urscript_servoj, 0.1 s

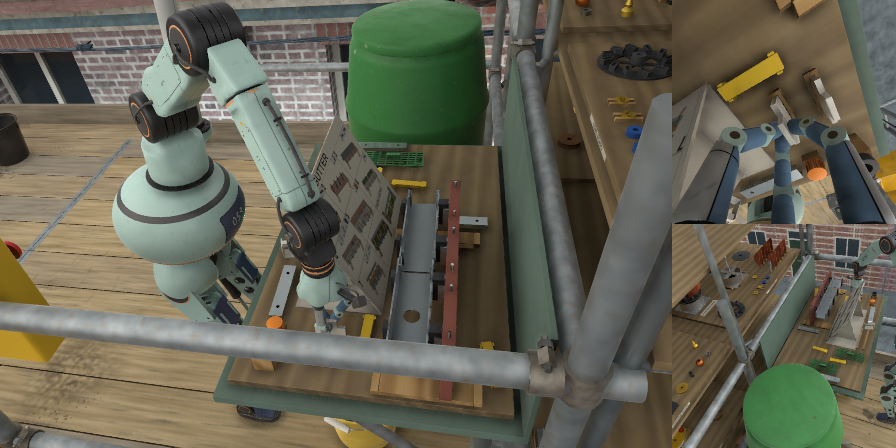R joints 39 43 97 6 36 107, 407 -336 81, 0 0 -100, -87 -50 0, 2, tips 0 -9 145, 12 6 146, -6 1 145. Torso joints 310. Base. Camera 622 -947 879, -21 73 -65, 98 18 -11
servoj([0.6762, 0.7480, 1.6857, 0.0973, 0.6363, 1.8662])
rq_move(251)
set_thumb([0.000, -0.009, 0.145])
set_index([0.012, 0.006, 0.146])
set_middle([-0.006, 0.001, 0.145])
set_torso([0.310])
set_base([0.000, 0.000, 0.0000])

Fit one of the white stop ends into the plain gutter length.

servoj([0.6800, 0.6843, 1.6882, 0.0910, 0.6970, 1.8714])
rq_move(250)
set_thumb([0.000, 0.003, 0.138])
set_index([-0.009, -0.006, 0.133])
set_middle([0.013, -0.007, 0.132])
